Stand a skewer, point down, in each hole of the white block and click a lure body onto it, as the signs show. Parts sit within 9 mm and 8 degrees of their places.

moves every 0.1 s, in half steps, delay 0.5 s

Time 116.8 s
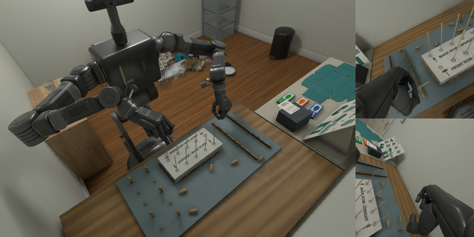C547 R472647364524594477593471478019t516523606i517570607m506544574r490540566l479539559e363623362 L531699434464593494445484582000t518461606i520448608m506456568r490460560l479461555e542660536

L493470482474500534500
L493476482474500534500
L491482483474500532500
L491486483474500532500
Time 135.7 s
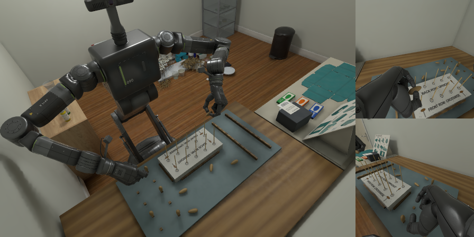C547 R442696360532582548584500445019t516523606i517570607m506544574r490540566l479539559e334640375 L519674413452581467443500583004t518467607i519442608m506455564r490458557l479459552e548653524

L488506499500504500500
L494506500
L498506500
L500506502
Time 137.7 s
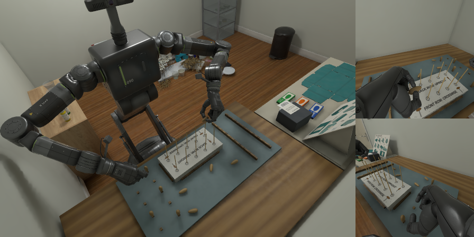C547 R442696360532582548584500445019t516523606i517570607m506544574r490540566l479539559e334640375 L515680410450581469448500585004t518467607i518442608m506456566r490458559l478460553e547656521

L500496500t499508501i499490499m500501505r500502503l500500503
L500492500t499507499i499490499m500500506r500502503
L500480500t499504499m500500505r500502503l500500503
L504470498i499498500m500500503r500500502
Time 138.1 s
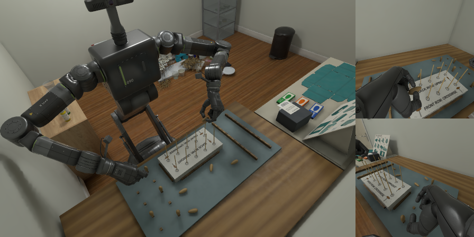C547 R442696360532582548584500445019t516523606i517570607m506544574r490540566l479539559e334640375 L515680410450581469448500585006t518469607i518440609m506456566r490458559l478460553e547656521

L524470474505502492500m500500502r500500502
L548478444511502481500r500500502l501500501
L566494421514504475500m500500501r500500502
L572512414516504471500l501500501
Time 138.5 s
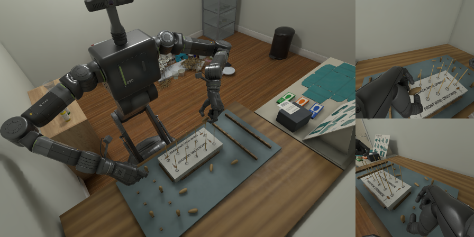C547 R442696360532582548584500445019t516523606i517570607m506544574r490540566l479539559e334640375 L515678410450581469448500585019t517477606i517430608m506456572r490461562l478460556e548655521

L568538419516504473500r500499501
L561562427514504475500l500501501
L556582440512504477500e485512437
L550590446508502477500e482516443
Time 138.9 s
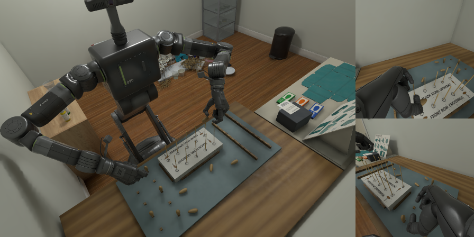C547 R442695360532582548584500445019t516523606i517570607m506544574r490540566l479539559e334640375 L523674401458587475449500586019t517477606i517430608m506456574r490461565l478460558e549654509

L546594448508502479500e478520445
L542594451509502481500e474522444
L530582466505502488500
L517562485501500492500
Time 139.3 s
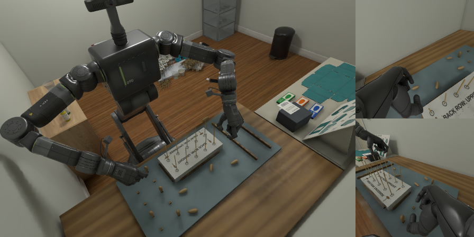C547 R442696359532582548584500445019t516523606i517570607m506544574r490540566l479539559e334640375 L536686386473595486452499588019t517477606i517430608m506456574r490460566l479461559e547655492

L506540498
L502522502
L502510502
L502502502
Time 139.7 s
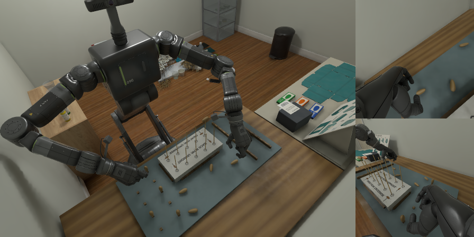C547 R442696359532582548584500445019t516523606i517570607m506544574r490540566l479539559e334640375 L545704376484598493454499589019t517477606i517430608m506456574r490460566l478461559e542659481

hold
hold
hold
L500516502t500495500i500505500
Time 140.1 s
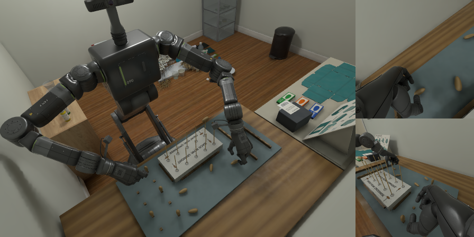C547 R442696360532582548584500445019t516523606i517570607m506544574r490540566l479539559e334640375 L546710376486599493454500589019t517477606i517430608m506456574r490460566l478461559e541662480

L500534502t500498500i500503499
L498540504i500502500
L500532504t500501500i500501500
L500518502t500499499i500503499m500500499r500500499
Lt500497500i500502500m500500501r500500501
Lt500498500i500502500m499500500r499500500
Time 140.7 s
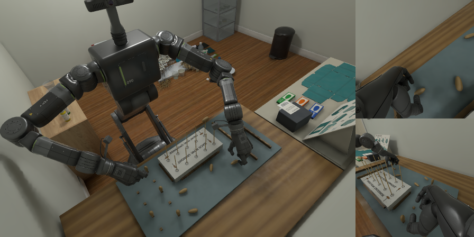C547 R442696360532582548584500445019t516523606i517570607m506544574r490540566l479539559e334640375 L546712376486599493454500589015t517475606i517432608m506456574r490460566l478461559e540663480

Li500500501m500500501r500500501
Li500502500
Lt501496500i501505500
hold
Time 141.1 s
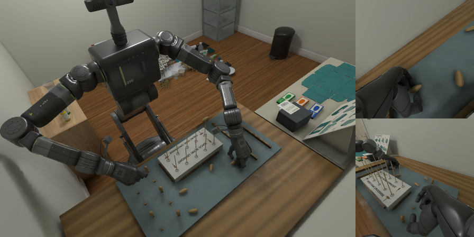C547 R442696360532582548584500445019t516523606i517570607m506544574r490540566l479539559e334640375 L546718376486599492454500589013t517474606i517434607m506457574r490460565l478461559e539665480

Lt500496500i500505500
Lt500497500i500505500
Li501505500
Lt500501500i500501499
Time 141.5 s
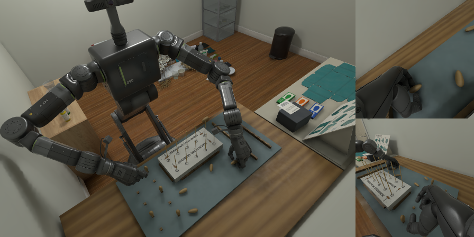C547 R442696360532582548584500445019t516523606i517570607m506544574r490540566l479539559e334640375 L546718376486599492454500589010t517472606i518437608m506457574r490460566l478461559e539665480

Lt500499498i500503497m500500498r500500498l501500499
Lt501496497i501504496m500500497r500500497l501500497
L500494502t501495498m500500497
L500486502t500495498i501506498m500500497r500500497l501500497
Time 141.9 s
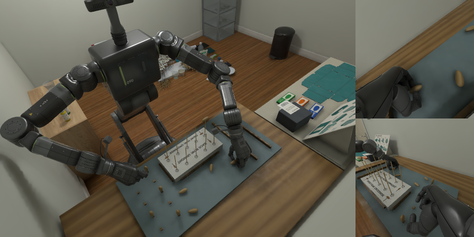C547 R442696360532582548584500445019t516523606i517570607m506544574r490540566l479539559e334640375 L546718376486599492454500589004t517468607i518441609m506457574r490460566l478461559e539665480

L496466504m500500497r500500497
L491444509500498500500m500500497r500500497l500500498
L483420513500496500500i501507497m500500497r500500497l500500498
L475402520500496500500e523458512
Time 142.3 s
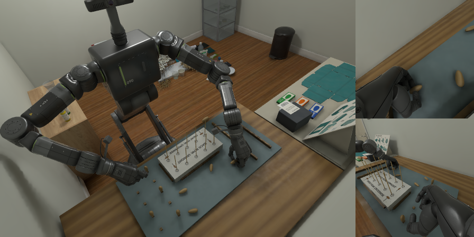C547 R442696360532582548584500445019t516523606i517570607m506544574r490540566l479539559e334640375 L546718376486599493454500589003t518467606i519441607m507457572r490460564l479461557e539665480

L466390525500494500500m500500497r500499497l500499498
L458390529500494500500
L449402536500494500500m500500497l500499498
L437412545500492500500m500499498r499499499l500499499
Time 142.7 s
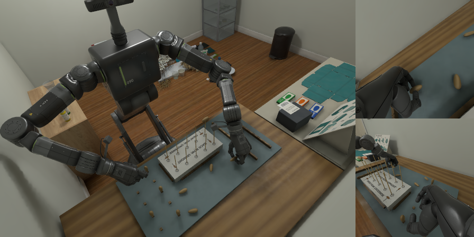C547 R442696360532582548584500445019t516523606i517570607m506544574r490540566l479539559e334640375 L544708377486599492452500588003t518467606i518441608m507456568r490460560l479461554e541662481

L424432554502492502500
L412450561502492502500
L407466565502492502500m500499499r500499499l500499499e504490506
L403474567500492502500e502492500
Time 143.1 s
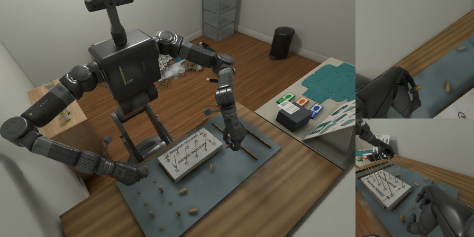C547 R442696360532582548584500445019t516523606i517570607m506544574r490540566l479539559e334640375 L536687382487599491449501586003t518467606i518442608m507456565r490459558l479460552e545654484

L416484558500492500500
L441500542
L466508525502498502500
L481508513
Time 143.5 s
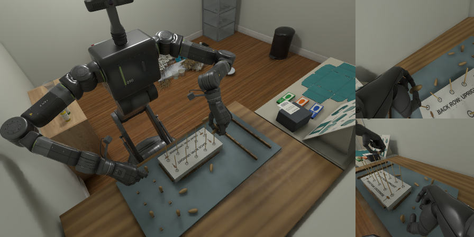C547 R442696360532582548584500445019t516523606i517570607m506544574r490540566l479539559e334640375 L520676393487599491444501583003t518467606i518442608m507455563r490459557l478459551e547651487

L490502507
hold
hold
hold
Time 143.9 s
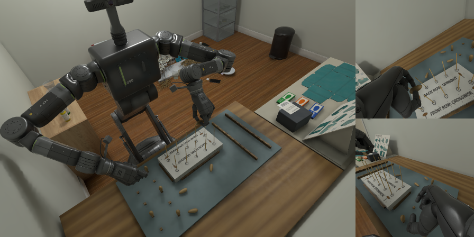C547 R442696360532582548584500445019t516523606i517570607m506544574r490540566l479539559e334640375 L507675402488599490440501580004t518467606i518442608m507455563r490458556l478458551e546652486

L492506501500496500500
L484512501500492500500
L484514501
L494508500
L498506502
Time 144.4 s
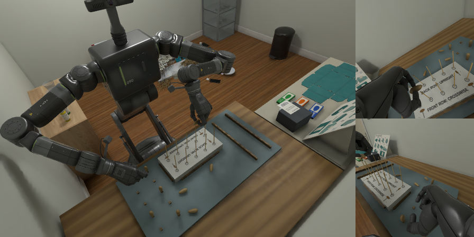C547 R442696360532582548584500445019t516523606i517570607m506544574r490540566l479539559e334640375 L506676403487599491440500580004t518467606i518442608m507455563r490458556l478458551e546652486

L500508504
L500508504
L502506502
L504504504
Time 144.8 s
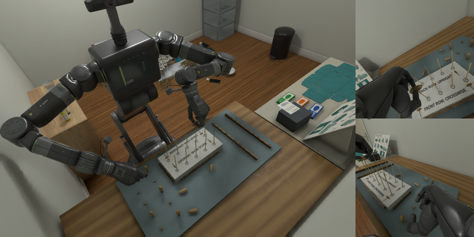C547 R442696360532582548584500445019t516523606i517570607m506544574r490540566l479539559e334640375 L503678402488599490438500578004t518467606i518442608m507455563r490458556l478458551e545654483

L506502506
hold
hold
L500498504
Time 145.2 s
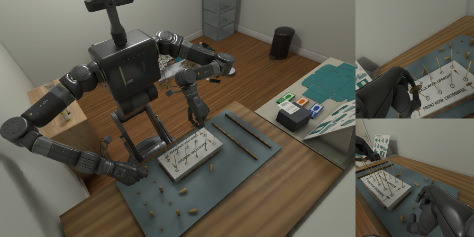C547 R442696360532582548584500445019t516523606i517570607m506544574r490540566l479539559e334640375 L503680403488599490438500578004t518467606i518442608m507455563r490458556l478458551e545655484

hold
hold
Lt500497498i501505497r500499500
Lt500499499i500502499r500499500
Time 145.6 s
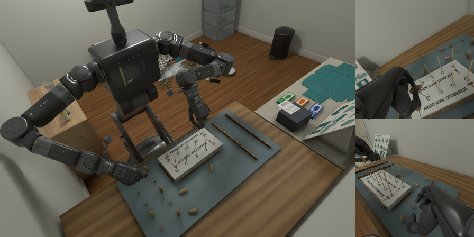C547 R442696360532582548584500445019t516523606i517570607m506544574r490540566l479539559e334640375 L504680403488599490438500578004t518467606i518442608m507455563r490458556l478458551e545655485

L500496502t500501500i500499500r500501500
Lt500502500i500498500r500501500
Lt500503500i500498500
Lt500503501i500498500
L502496502t500506501i499493500m500501502r500500502l500501501
L502492502t499508501i499490499m500502506r500500504l500501503
L500480502t499506500m500502507r500501503l501502506
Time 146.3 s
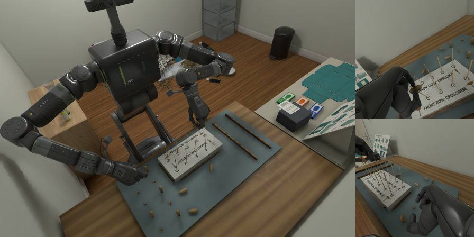C547 R442696360532582548584500445019t516523606i517570607m506544574r490540566l479539559e334640375 L504680403488599490438500578005t518468606i518440608m507455563r490458556l478458551e545655485

L500468502500502500500m500501507r500501506l500501504
L504468494498512498500t500500499m500500505
L509478485498524496500m500499504r500500504l500500502
L512490479498532494500r500500502
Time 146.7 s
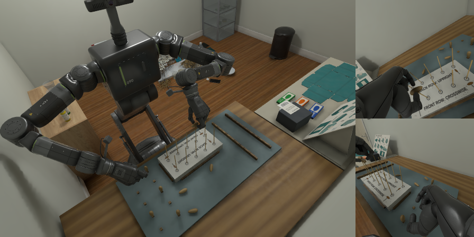C547 R442696360532582548584500445019t516523606i517570607m506544574r490540566l479539559e334640375 L504680403488599490438500578015t518474607i517433608m507456565r490459558l478459552e545654485

L512496475497536492500r500500502
L512498475498538494500l501500502
L512498475496540494500e505490512
L512498475496540494500
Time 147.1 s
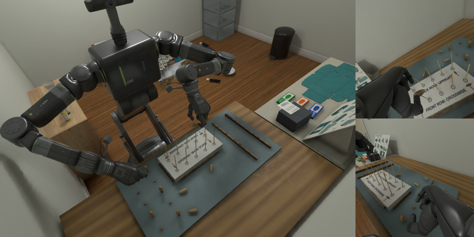C547 R442696360532582548584500445019t516523606i517570607m506544574r490540566l479539559e334640375 L505675401488599491444501583019t517477606i517429607m507457573r490460564l478460556e546652484

L512498475495538492500l500501501
L512498475498538494500
L512498475498538494500
L510498475496540494500
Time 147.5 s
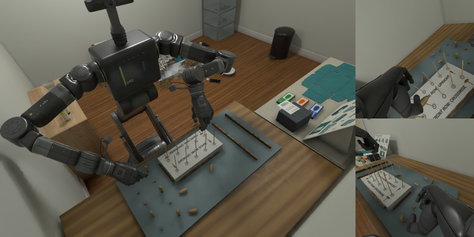C547 R442696360532582548584500445019t516523606i517570607m506544574r490540566l479539559e334640375 L507674396490599492468504595019t517477606i517429607m507456574r490460566l479460559e547651486

L510498475495540492500
L510498475495538492500
L512498475497538492500
L512498475498540494500
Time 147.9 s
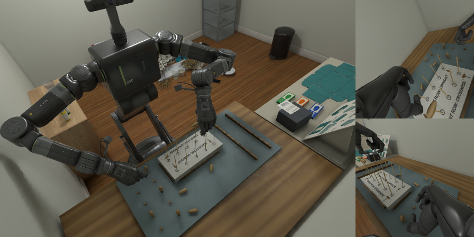C547 R442696360532582548584500445019t516523606i517570607m506544574r490540566l479539559e334640375 L509674390493599493495507600019t517477606i517429607m507456574r490460566l478461560e547649486

L510498475498540494500
L510504477496538494500
L510508479495540492500
L511518481497540492500
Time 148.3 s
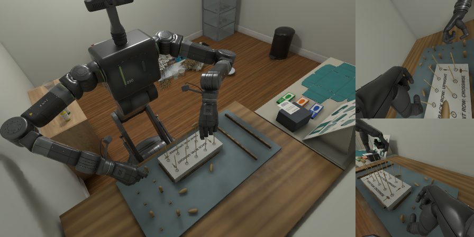C547 R442696360532582548584500445019t516523606i517570607m506544574r490540566l479539559e334640375 L512674385496600492522509597019t517477606i517429607m507456574r490460566l478461560e546649483

L509524483497540492500
L507534485497538492500
L507540487495538492500
L505544490496540494500
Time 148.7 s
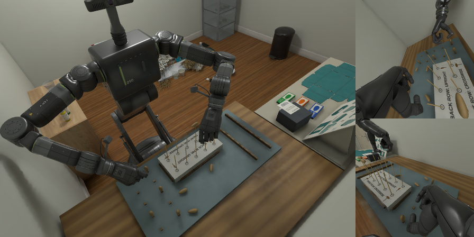C547 R442696359532582548584500445019t516523606i517570607m506544574r490540566l479539559e334640375 L514675379497600491548509587019t517477606i517429607m507456574r490460566l478461560e544649477

L505546490498540494500
L507546489497540492500
L507548489497538492500
L507548489497538492500
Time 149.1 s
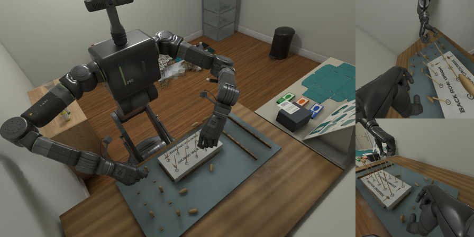C547 R442696360532582548584500445019t516523606i517570607m506544574r490540566l479539559e334640375 L515682375500599490570507571019t517477606i517429607m507456574r490460566l478461560e540651471

L505548490497540492500
L505546490495540492500
L505548490496536494500
L506550494498526494500
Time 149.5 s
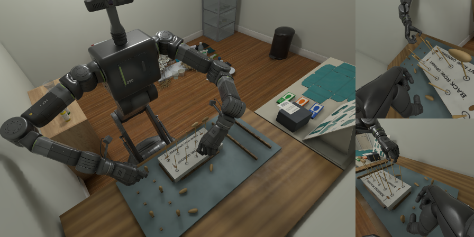C547 R442696360532582548584500445019t516523606i517570607m506544574r490540566l479539559e334640375 L517692373501599488587505549019t517477606i517429607m507456574r490460566l478461560e534654463

L502546498500516496500
L502532502
L500518502
hold
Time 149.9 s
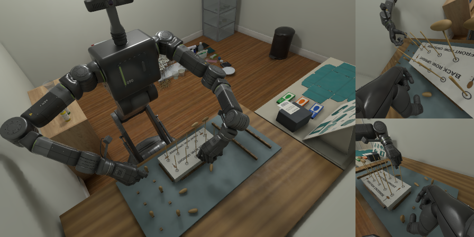C547 R442696359532582548584500445019t516523606i517570607m506544574r490540566l479539559e334640375 L518702370502599485597502524019t517477606i517429607m507456574r490460566l478461560e527654454

hold
hold
L500516502498502500500t500497500i500503500
L502534502t500496500i500505500
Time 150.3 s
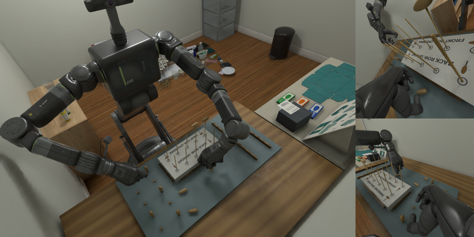C547 R442696359532582548584500445019t516523606i517570607m506544574r490540566l479539559e334640375 L518709369502599485599500517019t517477606i517429607m507456574r490460566l478461560e522655450

L502540502500502500500t500499500i500501500
L502530502t500497499i500502499m500500499r500500499l500500499
L500516502t500498500i500501500m499500500r500500501l501500500
L500506502t500501500i500503500r499500500
Lt500500501i500501501m500500501r500500501
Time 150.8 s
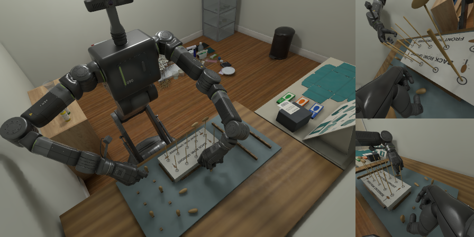C547 R442696360532582548584500445019t516523606i517570607m506544574r490540566l479539559e334640375 L518712369502599484599500516017t517475606i517431607m507456574r490460566l478461560e521656449

Lt500499500i500501500r500500499
Lt500496499i500503499m500500498r500500498l500500498
Lt500496500i500505500m500501500r499500500l499500500
L500498504t500496500m500500501r500500501l500500501
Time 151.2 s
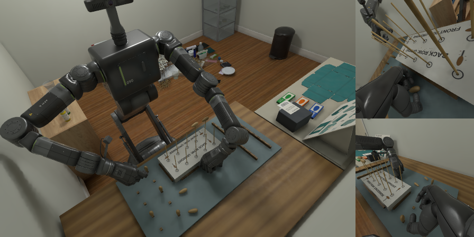C547 R442696359532582548584500445019t516523606i517570607m506544574r490540566l479539559e334640375 L518718369502599485599500515013t517472606i517433607m506456574r490460566l479461559e518657447

Li500504501l500500501
L500498504i500505500
Lt501498500i501505500
Lt500501500i500501499
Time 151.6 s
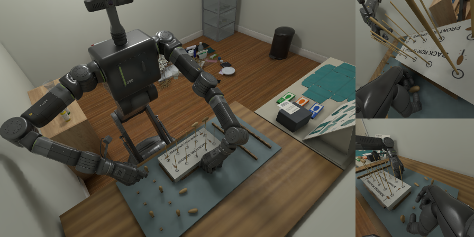C547 R442696360532582548584500445019t516523606i517570607m506544574r490540566l479539559e334640375 L518718369502599485599500515009t517470606i518436607m506457573r490460565l479461559e518656447

Lt501499499i501502498m500500499r500500499l501500499
Lt501496498i501504497m500500497r500500497l501500497
L500494502t501495497i501505497
L500484504t500494498i501506498m500500497r500500497l501500497
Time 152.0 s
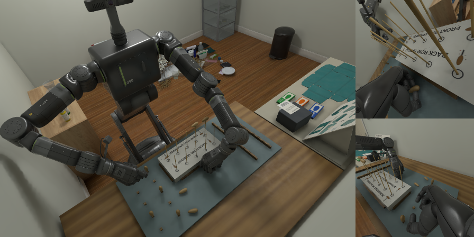C547 R442696360532582548584500445019t516523606i517570607m506544574r490540566l479539559e334640375 L518718369502599485599500515005t517468606i518440609m506456574r490460566l478461560e518657447

L498470504500496500500m500500497r500500497l501500497e523492516
L498454506500490500500m500500497r500500497
L495442508500478500500t500494498i501507497m500500497r500500497l500500498
L491434511498468500500m500500497r500500497l500500498
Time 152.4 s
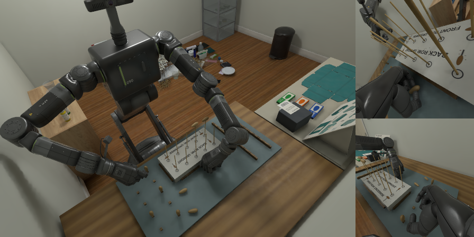C547 R442696359532582548584500445019t516523606i517570607m506544574r490540566l479539559e334640375 L518718369502599485599500515003t518467605i519441607m506456572r490460564l479461557e518657447

L489432515498462500500
L489430515500460502500m500500497r500499498l500499498
L489430513500460502500
L489430511500460500500m500500497r500499498
